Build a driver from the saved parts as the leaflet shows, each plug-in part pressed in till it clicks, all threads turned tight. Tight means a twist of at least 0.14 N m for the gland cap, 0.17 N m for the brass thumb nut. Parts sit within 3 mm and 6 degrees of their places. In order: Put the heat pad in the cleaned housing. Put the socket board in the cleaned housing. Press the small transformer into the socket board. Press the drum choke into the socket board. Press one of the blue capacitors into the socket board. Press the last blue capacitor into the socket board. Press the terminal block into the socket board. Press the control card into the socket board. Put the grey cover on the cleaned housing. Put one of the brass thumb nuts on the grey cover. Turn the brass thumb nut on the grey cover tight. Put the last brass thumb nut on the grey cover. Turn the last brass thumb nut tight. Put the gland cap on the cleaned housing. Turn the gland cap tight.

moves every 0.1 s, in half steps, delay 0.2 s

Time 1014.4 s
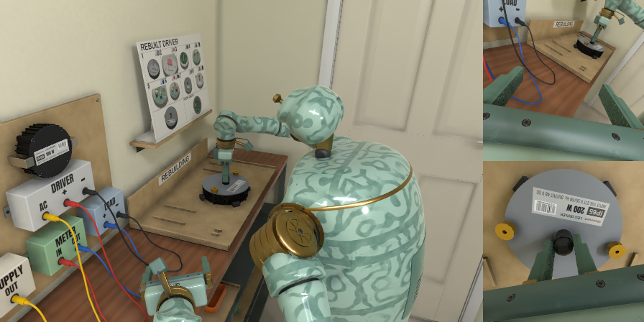C523 R489646550501600500492500400028e559599569 L465627411486518597598490516110e536637325

hold
hold
R501498499500500500510
R501498499500500500507
hold
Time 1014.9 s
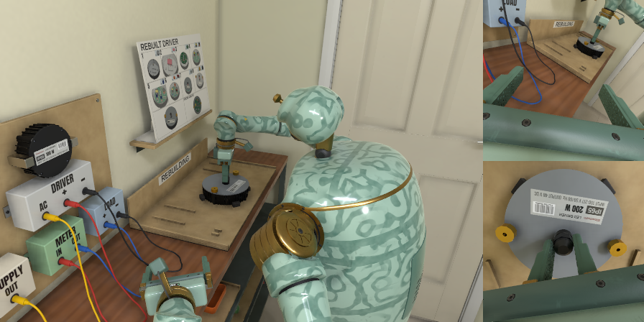C523 R489646550501600500490500400028e559599569 L465627411486518597598490516110e536637325

hold
R500498500500476500500
R500498500500434500500
R500500500500406500500
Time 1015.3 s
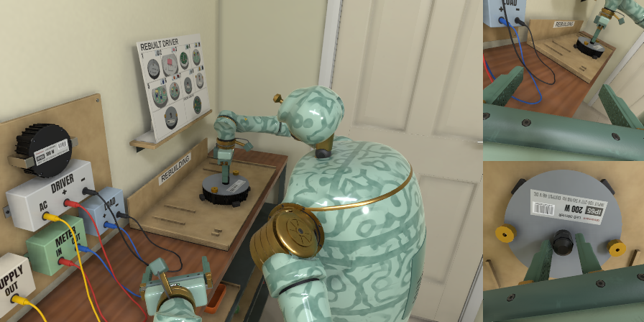C523 R489646550501600500490500400035e559599569 L465627410486518597598490516110e536637325

R501500499500396500500
R501498499500394500500
R500498500501394501500
R501498501501396501500
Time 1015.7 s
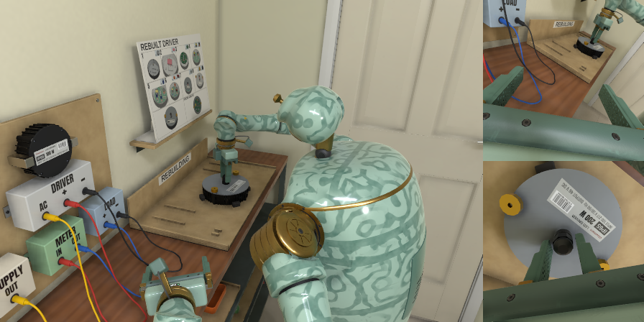C523 R489646550501600500550499413035e559596569 L465627410486518597598490516110e536637325

R500498500500396500500
R501500499501394499500
R501500499501394499500
R500498500500396500500
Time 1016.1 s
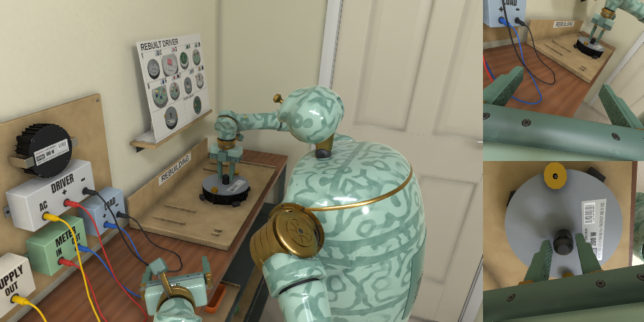C523 R489646550500600500594500465035e559592569 L465627410486518597598490516110e536637325

R500498500500396500500
R501500499500394500500
R500498500501394501500
R500498500501412501500
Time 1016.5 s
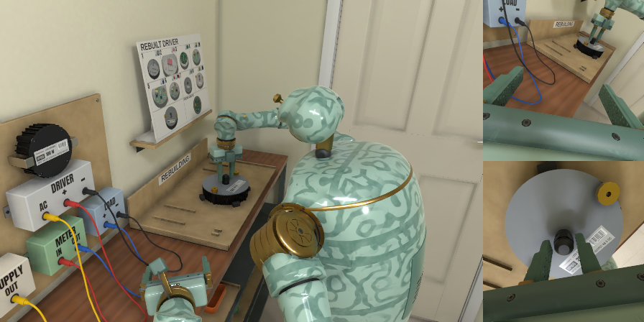C523 R489646550501600500586500551035e559589568 L466627410486518597598490516110e536637325

R501498501500444500500
R501498499500472500500
R501500499500490500500
hold
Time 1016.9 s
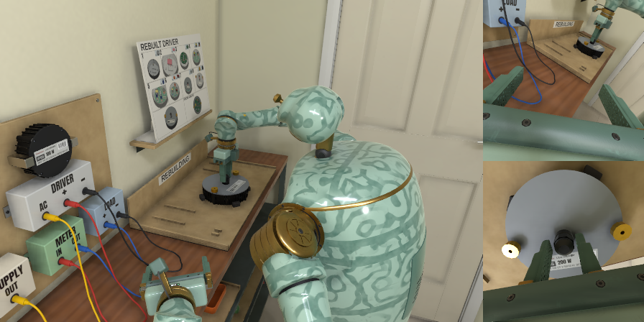C523 R489646550500600500540500592035e559587568 L466627410486518597598490516110e536637325

hold
R500498500500500500481
hold
hold
